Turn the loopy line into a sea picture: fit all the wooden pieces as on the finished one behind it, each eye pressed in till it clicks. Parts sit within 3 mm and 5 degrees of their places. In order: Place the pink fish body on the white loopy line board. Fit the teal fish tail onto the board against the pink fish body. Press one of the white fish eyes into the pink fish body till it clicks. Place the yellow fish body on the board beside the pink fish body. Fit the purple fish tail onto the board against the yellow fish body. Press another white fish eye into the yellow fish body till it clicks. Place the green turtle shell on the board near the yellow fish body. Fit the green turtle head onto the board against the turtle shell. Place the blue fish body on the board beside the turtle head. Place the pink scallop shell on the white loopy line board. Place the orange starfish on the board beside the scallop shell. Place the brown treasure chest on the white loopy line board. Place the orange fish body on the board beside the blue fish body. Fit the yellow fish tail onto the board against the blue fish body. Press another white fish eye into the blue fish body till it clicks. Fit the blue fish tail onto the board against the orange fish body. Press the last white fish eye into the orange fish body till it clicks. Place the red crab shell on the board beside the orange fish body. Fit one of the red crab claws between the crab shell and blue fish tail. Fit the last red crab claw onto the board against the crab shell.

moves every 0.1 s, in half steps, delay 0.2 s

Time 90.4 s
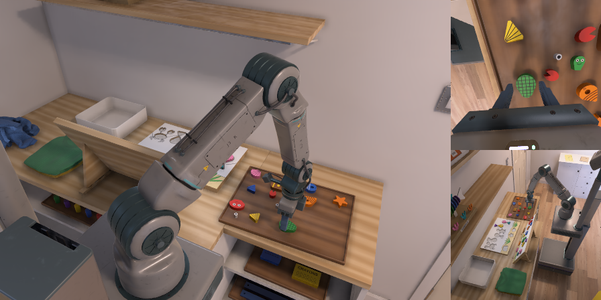C537 R557713428500600500547500588054e528576404

R500506500
hold
hold
hold
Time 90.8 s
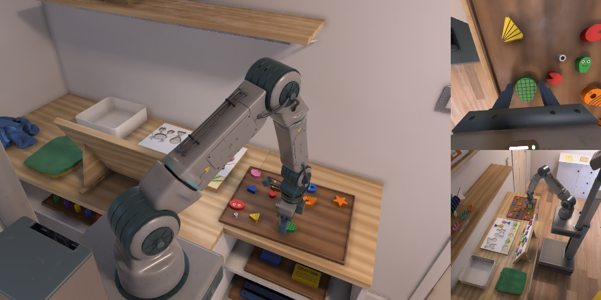C537 R557716428500600500547500588054e529578404

R500498500500500500460
R500500500500500500460
R500500500500500500460
R500500500500500500490
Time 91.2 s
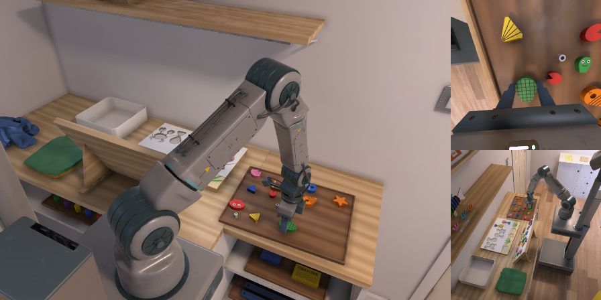C537 R557716428500600500547500588044e529577404

R500498500500500500490
R500494500500500500490
R498486501
R494470506500504500500e478476504
R484456517500508500500e465466509
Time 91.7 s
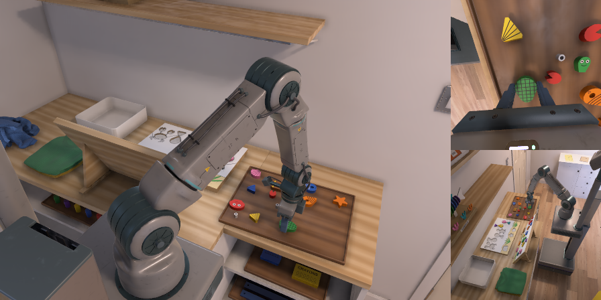C537 R557713429500600500547500588044e528576404

R465452544500520500500
R445458567500532500500
R429470588500540500500
R421484597500544500500
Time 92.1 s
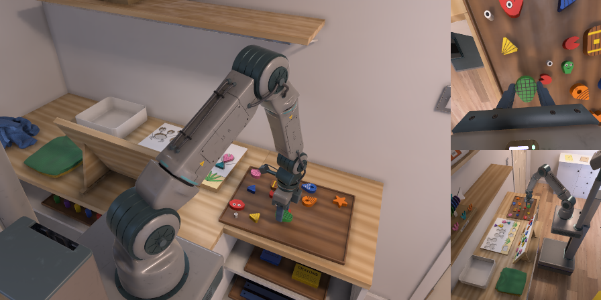C537 R550705437500600500559500581044e519570409

R419494600500544500500
R421500597500544500500
R421500597500546500500
R419500598502546499500
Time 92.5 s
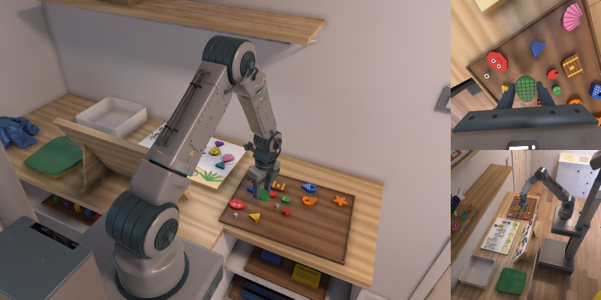C537 R534703457500600500582500558044e502571422

R419500598502546499500
R419498598502546499500e414532549
R419498598500546500500
R419500598502546499500
